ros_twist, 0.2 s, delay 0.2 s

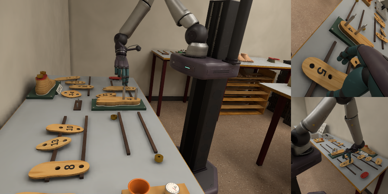R 380 -161 57, 0 0 -100, 25 97 0, 71, tips 15 4 125, 23 90 126, 7 90 126, -10 40 66, -21 39 60. Base. Camera 798 830 378, -46 -81 -35, -88 46 10

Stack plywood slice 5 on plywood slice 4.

twist: {linear: {x: 0.000, y: 0.008, z: -0.068}, angular: {x: 0.00, y: 0.00, z: 0.00}}
gripper: {position: 0.071}
thumb: {thumb_x: 0.000, thumb_y: 0.000, thumb_z: 0.000}
index: {index_x: 0.000, index_y: 0.000, index_z: 0.000}
middle: {middle_x: 0.000, middle_y: 0.000, middle_z: 0.000}
ring: {ring_x: 0.000, ring_y: 0.000, ring_z: 0.000}
little: {little_x: 0.000, little_y: 0.000, little_z: 0.000}
cmd_vel: {linear: {x: 0.000, y: 0.000}, angular: {z: 0.00}}
